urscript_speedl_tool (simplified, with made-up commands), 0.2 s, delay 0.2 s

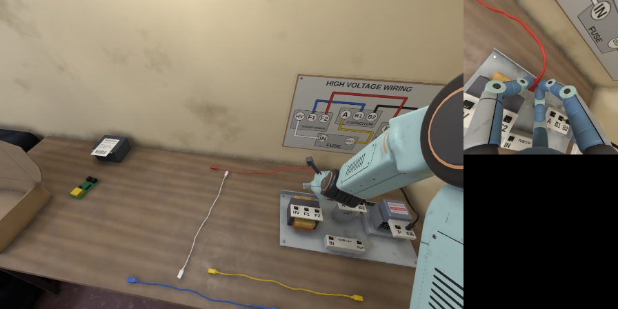R 309 595 466, 19 75 63, 98 -19 -7, 5, tips 0 -21 145, 3 1 145, -6 1 147. Base. Head 3 44. Camera 744, 0 70 72, 100 0 0

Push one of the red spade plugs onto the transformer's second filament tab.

speedl(in_tool([-0.038, -0.003, -0.088, -0.28, 0.42, 0.52]), a=5)
rq_move(189)
set_thumb([0.000, 0.010, -0.005])
set_index([-0.005, -0.005, -0.010])
set_middle([0.010, -0.005, -0.015])
set_base([0.000, 0.000, 0.00])
set_head([0.00, 0.00])
